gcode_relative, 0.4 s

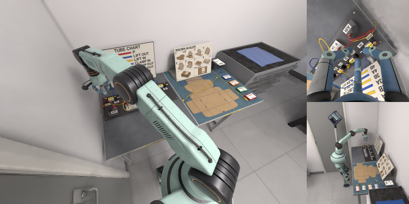R 589 331 202, 0 1 -100, 97 23 0, 30, tips 0 -23 147, 20 11 147, -19 11 146. Base. Head -20 53. Camera 38 185 709, 56 -21 -80, -34 -94 0

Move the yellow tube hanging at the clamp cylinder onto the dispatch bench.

G91 G1 X16.6 Y-5.6 Z-18.6 A2.8 B2.0 C-12.1 S32.4
